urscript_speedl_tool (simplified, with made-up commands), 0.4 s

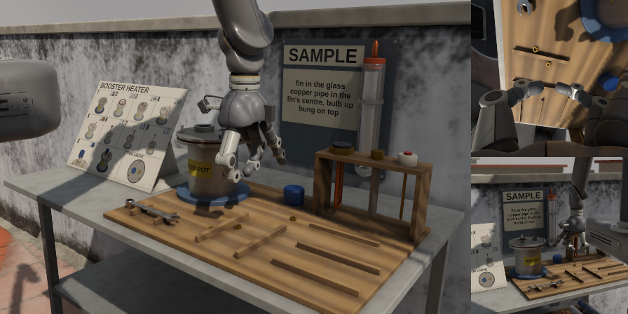R 15 261 819, -1 100 0, 50 0 86, 20, tips 0 -23 158, 30 125 156, 0 21 160, -30 125 157. Base. Camera 385, 0 26 97, 100 0 0

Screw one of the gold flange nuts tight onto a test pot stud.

speedl(in_tool([0.010, -0.009, 0.190, 0.00, -0.01, 0.31]), a=5)
rq_move(222)
set_thumb([0.000, 0.000, 0.000])
set_index([0.000, 0.000, 0.000])
set_middle([0.000, 0.000, 0.000])
set_ring([0.000, 0.000, 0.000])
set_base([0.000, 0.000, 0.000])
